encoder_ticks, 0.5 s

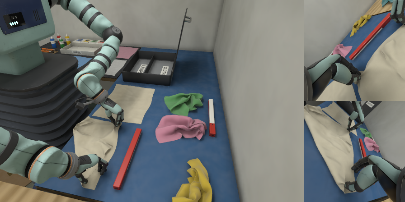R joints 70 60 -124 91 56 9 15, 402 -267 14, 0 0 -100, 54 84 0, 37, tips 12 15 104, 18 64 105, 4 65 105. L joints 54 13 -90 89 43 -97 133, 386 -42 28, 3 0 -100, -100 -3 -3, 0, tips 12 -33 104, 18 -39 105, 6 -38 105. Torso joints 355. Base. Camera 662 -528 527, -21 79 -58, 97 25 0
2845,2732,638,3088,2689,2156,2220,37,12,15,104,18,64,105,4,65,105,2668,2196,1027,3060,2532,942,3558,0,12,-33,104,18,-39,105,6,-38,105,355,0,0,2048

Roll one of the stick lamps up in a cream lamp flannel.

2840,2726,638,3079,2687,2160,2220,31,13,22,104,18,60,105,4,63,105,2668,2196,1027,3058,2532,943,3558,0,15,-53,95,16,-26,98,4,-32,102,355,0,0,2048
